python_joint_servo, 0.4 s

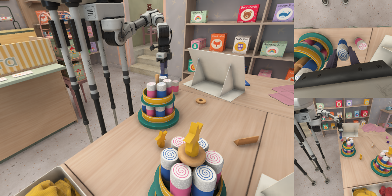R joints -93 104 91 143 82 79 119, 517 108 951, 0 0 -100, -21 98 0, 32. Torso joints 675. Base. Camera 1026 -643 1274, -58 66 -49, 77 63 -6
arm.servo_j([-1.623, 1.811, 1.583, 2.490, 1.436, 1.373, 2.076])
arm.gripper.move(0.032)
torso.move(0.675)
base.move(0.000, 0.000, 0.000)

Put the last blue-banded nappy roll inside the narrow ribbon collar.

arm.servo_j([-1.429, 1.894, 1.386, 2.487, 1.227, 1.422, 1.892])
arm.gripper.move(0.030)
